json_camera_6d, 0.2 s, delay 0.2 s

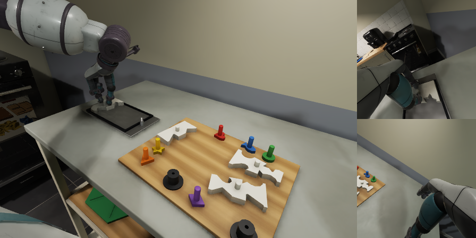R 384 70 157, -3 86 52, 60 -40 69, 119, tips 21 -14 152, 30 130 154, 6 130 155. L -288 -75 736, -2 84 55, 91 24 -33, 8, tips 21 -39 153, 23 -79 155, 9 -55 80. Camera 362, 3 -86 -51
{"right": {"position": [0.384, 0.070, 0.157], "rotation": [-0.797, -0.331, 0.505, 0.603, -0.398, 0.691], "gripper": 0.119, "thumb": [0.021, -0.014, 0.152], "index": [0.030, 0.130, 0.154], "middle": [0.006, 0.130, 0.155]}, "left": {"position": [-0.288, -0.075, 0.736], "rotation": [0.406, -0.492, 0.770, 0.914, 0.236, -0.331], "gripper": 0.008, "thumb": [0.021, -0.039, 0.153], "index": [0.023, -0.079, 0.155], "middle": [0.009, -0.055, 0.080]}}

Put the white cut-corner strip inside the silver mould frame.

{"right": {"position": [0.384, 0.071, 0.157], "rotation": [-0.797, -0.331, 0.505, 0.603, -0.398, 0.691], "gripper": 0.119, "thumb": [0.021, -0.014, 0.152], "index": [0.030, 0.130, 0.154], "middle": [0.006, 0.130, 0.155]}, "left": {"position": [-0.287, -0.083, 0.732], "rotation": [0.406, -0.491, 0.771, 0.914, 0.237, -0.331], "gripper": 0.015, "thumb": [0.022, -0.033, 0.153], "index": [0.023, -0.082, 0.155], "middle": [0.009, -0.055, 0.089]}}
